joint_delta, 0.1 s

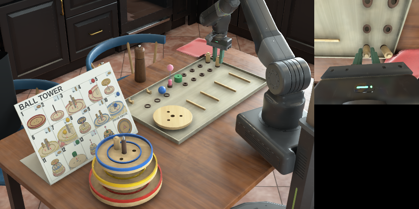R joints 5 65 61 0 53 -122, 681 -123 42, 0 0 -100, 90 44 0, 24. Torso joints 478. Base. Camera -1066 1063 1152, 75 -37 -55, -44 -90 -1

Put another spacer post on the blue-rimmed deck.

R500500501500499500476 B500500500
